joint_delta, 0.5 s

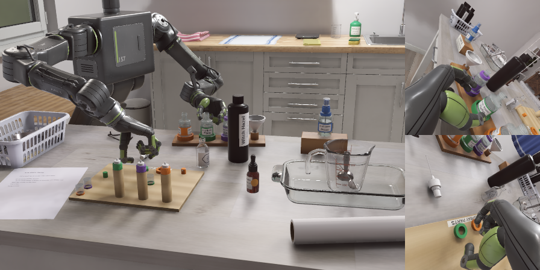R joints 83 71 -93 74 123 -55 -77, 524 -435 36, 18 -9 -98, 45 89 0, 25, tips 16 19 106, 16 75 108, 6 44 74, -10 40 66, -22 39 59. L joints 38 25 -70 110 -22 -50 149, 504 -74 64, 40 -88 -25, -91 -42 0, 50, tips 15 -15 125, 23 -79 126, 6 -79 125, -10 -41 66, -21 -39 60. Torso joints 421. Base. Camera 1337 -1301 512, -55 77 -32, 82 57 -3

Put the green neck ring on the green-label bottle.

R479499496516491528505501t500500501m500500500r500500500l501500499 L500500500500500500500501t500500500i500500500m500500500r500500500l500500499 B500500500
